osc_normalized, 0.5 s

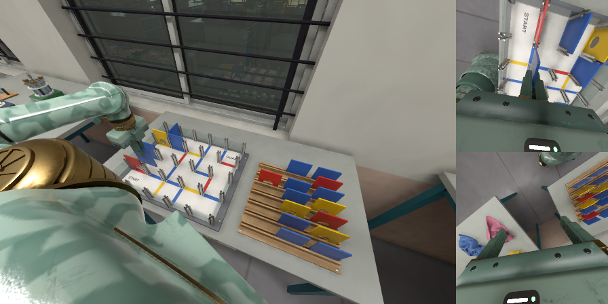R 403 -412 461, 0 0 -100, 0 100 0, 110. L 217 542 173, -1 0 -100, 94 33 -1, 3. Base. Head 41 48. Camera 131 52 592, 51 44 -74, 65 -76 0

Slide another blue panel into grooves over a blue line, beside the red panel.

[0.000, 0.000, 0.000, 0.000, 0.000, 0.000, -1.00, -0.001, -0.001, -0.336, 0.000, 0.000, 0.000, 1.00, 0.000, 0.000, 0.000, 0.000, 0.000]
